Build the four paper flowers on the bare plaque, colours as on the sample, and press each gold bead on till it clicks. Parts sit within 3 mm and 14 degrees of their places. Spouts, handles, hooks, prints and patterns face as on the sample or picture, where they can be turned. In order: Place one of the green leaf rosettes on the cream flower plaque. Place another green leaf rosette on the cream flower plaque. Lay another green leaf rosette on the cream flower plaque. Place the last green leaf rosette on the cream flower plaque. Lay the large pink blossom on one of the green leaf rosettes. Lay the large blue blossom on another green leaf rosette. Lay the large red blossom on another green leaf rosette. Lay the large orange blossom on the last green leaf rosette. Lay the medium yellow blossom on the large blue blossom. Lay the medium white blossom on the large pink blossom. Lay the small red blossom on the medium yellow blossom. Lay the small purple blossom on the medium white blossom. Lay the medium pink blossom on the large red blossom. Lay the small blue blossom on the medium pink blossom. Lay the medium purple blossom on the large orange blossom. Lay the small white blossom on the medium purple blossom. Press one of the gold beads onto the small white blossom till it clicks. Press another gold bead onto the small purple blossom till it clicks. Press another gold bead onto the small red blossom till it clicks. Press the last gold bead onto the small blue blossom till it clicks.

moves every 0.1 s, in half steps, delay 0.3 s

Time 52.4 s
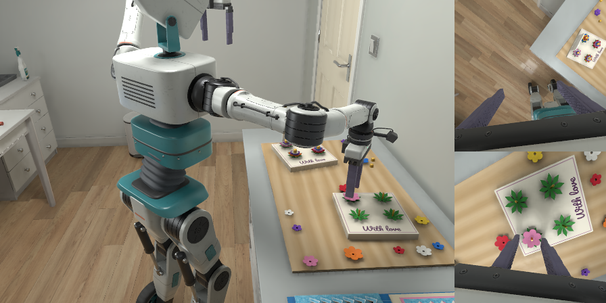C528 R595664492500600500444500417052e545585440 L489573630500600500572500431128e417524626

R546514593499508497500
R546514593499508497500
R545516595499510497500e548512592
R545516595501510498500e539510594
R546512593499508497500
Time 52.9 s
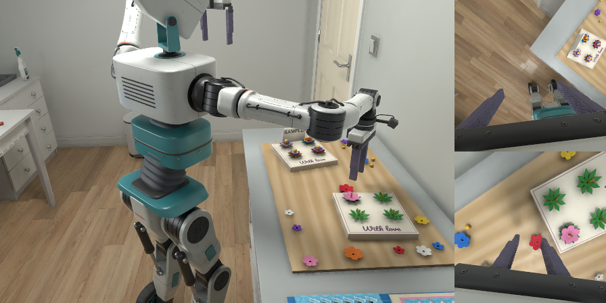C528 R607665517501600499437499422052e562591462 L489573630500600500572500431128e417524626

R545514592499508497500
R544514594500510496500
R541514583500510496500
R535512570499508497500
R527508549499508497500
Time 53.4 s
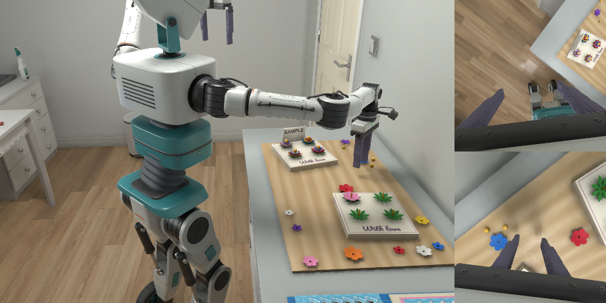C528 R620669543501600498430499429052e571595492 L489573630500600500572500431128e417525626

R516504531
R509504512501502498500
R503506502501502498500
hold
R500502500
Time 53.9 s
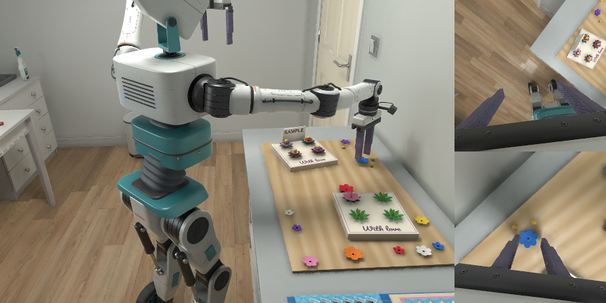C528 R626672558502600497425499433052e570596510 L489573630500600500572500431128e417525626

hold
hold
R500508500
R500516500
R500520500
R500520500
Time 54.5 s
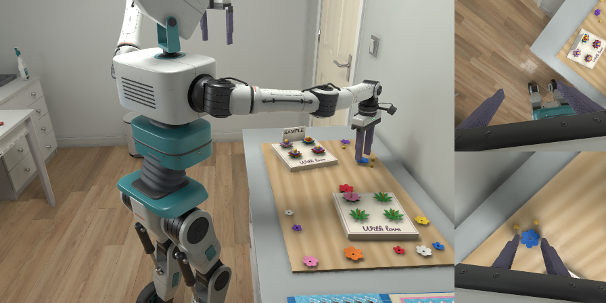C528 R627673558503600497425500434052e570597510 L489573630500600500572500431128e417525626

R500512500
hold
hold
R500500500500500500494
hold
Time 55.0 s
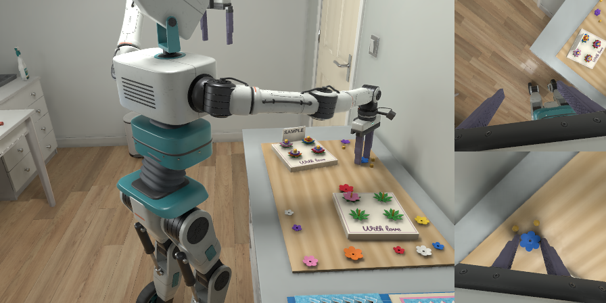C528 R627677558503600497425500434052e569599511 L489573630500600500572500431128e417525626

hold
hold
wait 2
R500498500
R500486500
R500472496
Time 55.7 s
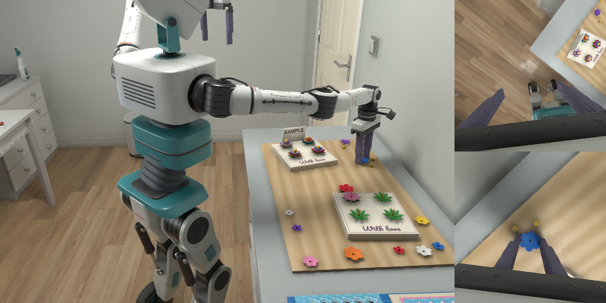C528 R627677558503600497425500434046e569599511 L489573630500600500572500431128e417525626

R498464476500496500500
R494466452500492500500
R492476425500492500500
R489484409500490500500
R488488404501490503500
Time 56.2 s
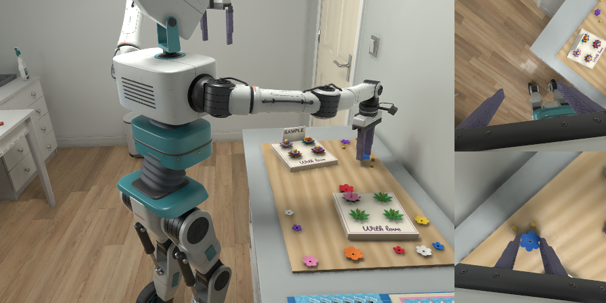C528 R626670553503600497427500432046e571595502 L489573630500600500572500431128e417525626

R488490404501490503500
R489490402499490502500
R489490402500492500500
R488490404500492500500
R488488404499490502500
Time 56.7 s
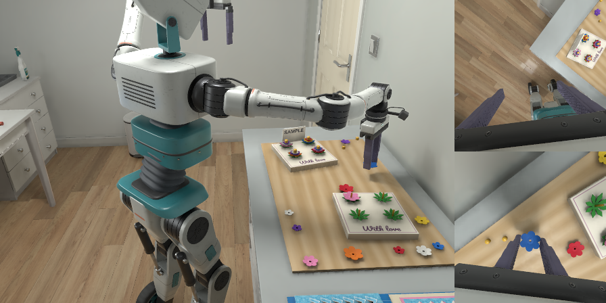C528 R623666526503600497434500425046e568593476 L489573630500600500572500431128e417525626

R489488402499490502500
R488490404499490502500
R491490415499490502500
R491492429500492500500
R493496449500494500500
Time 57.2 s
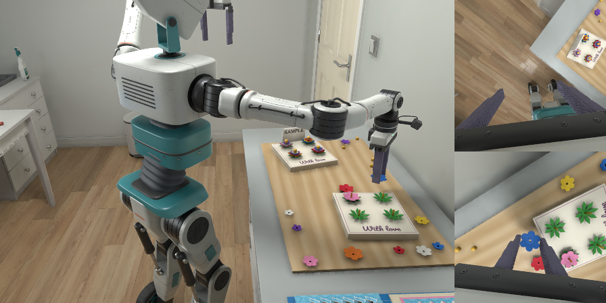C528 R620663499503600498441500419046e558590455 L489573630500600500572500431128e417525626

R495498469499494502500
R499500486
R500504496
R500504500500500500500
hold
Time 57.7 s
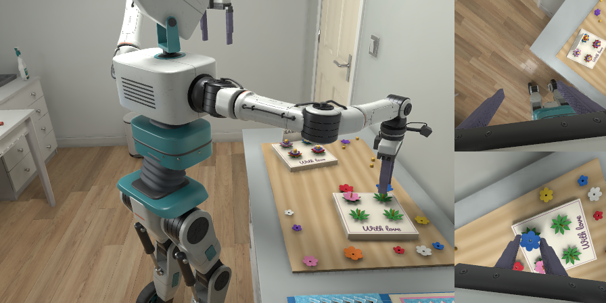C528 R619662487503600498446500416046e553588448 L489573630500600500572500431128e417525626

hold
R500504500
R500508500
R502510501
R502512501
R500512500
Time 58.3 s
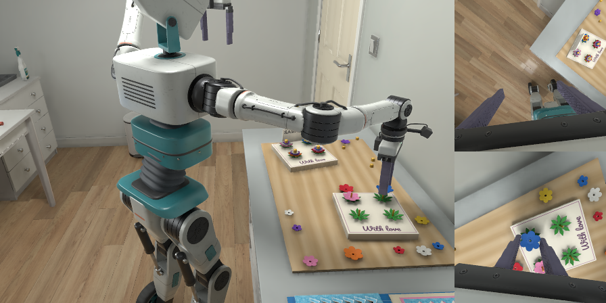C528 R618663487503600498446500416046e553588448 L489573630500600500572500431128e417525626

R498510499
R500514500
R500520500
R500516500
R500512500500500500506
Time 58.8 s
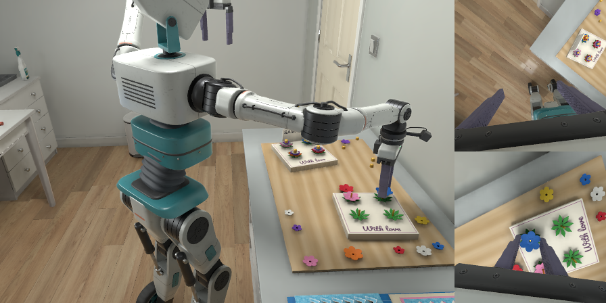C528 R618666487503600498446500416046e554588449 L489573630500600500572500431128e417525626

hold
hold
hold
R500498500
R500486500
